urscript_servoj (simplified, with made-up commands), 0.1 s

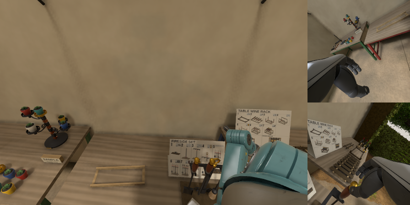R joints -1 2 69 116 -34 -89 60, 66 -642 1105, 2 -19 -98, -69 -71 13, 37, tips 15 21 124, 21 72 125, 4 73 125. L joints -59 21 21 104 69 -20 -44, 95 420 933, 0 0 -100, -100 0 0, 49, tips 15 -15 124, 21 -79 126, 4 -79 125. Torso joints 577. Base. Head -41 33. Camera 82 -58 1655, 64 -55 -54, -65 -76 0
right: servoj([-0.0095, 0.0355, 1.2061, 2.0254, -0.5959, -1.5516, 1.0427])
right: rq_move(157)
right: set_thumb([0.015, 0.021, 0.124])
right: set_index([0.021, 0.072, 0.125])
right: set_middle([0.004, 0.073, 0.125])
left: servoj([-1.0336, 0.3653, 0.3627, 1.8182, 1.1969, -0.3440, -0.7671])
left: rq_move(124)
left: set_thumb([0.015, -0.015, 0.124])
left: set_index([0.021, -0.079, 0.126])
left: set_middle([0.004, -0.079, 0.125])
set_torso([0.577])
set_base([0.000, 0.000, 0.0000])
set_head([-0.7073, 0.5682])

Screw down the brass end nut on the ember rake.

right: servoj([0.0224, 0.1291, 1.1714, 2.0448, -0.5454, -1.6733, 0.9243])
right: rq_move(166)
right: set_thumb([0.015, 0.024, 0.124])
right: set_index([0.021, 0.070, 0.125])
left: servoj([-1.0311, 0.3658, 0.3607, 1.8148, 1.1974, -0.3430, -0.7683])
left: set_thumb([0.015, -0.014, 0.124])
set_head([-0.7063, 0.5682])
